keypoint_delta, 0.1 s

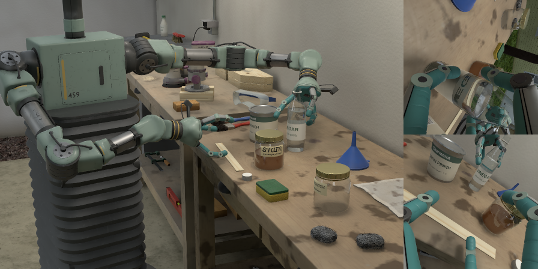R 52 577 1804, 88 22 41, 42 0 -91, 105, tips 0 -61 147, 52 30 147, -52 30 147. L 323 550 1883, -18 62 -77, 37 -68 -63, 81, tips 0 27 147, 23 -13 147, -79 -45 142. Camera 664, -1 30 95, 100 2 0

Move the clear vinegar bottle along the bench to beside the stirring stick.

R500500500498500504502500496t500500500i500500500m500500500 L500500500497502503501496497t500501500i500500500m500500501
